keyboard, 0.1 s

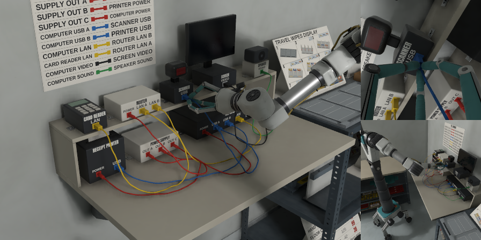R 35 581 1414, -67 24 70, 12 97 -22, 4, tips 0 -9 199, 6 5 199, -9 4 200. Base. Camera 1621, 0 42 91, 100 1 0

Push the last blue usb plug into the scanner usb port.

> x4 index 0 -2 0 middle 3 -1 -1
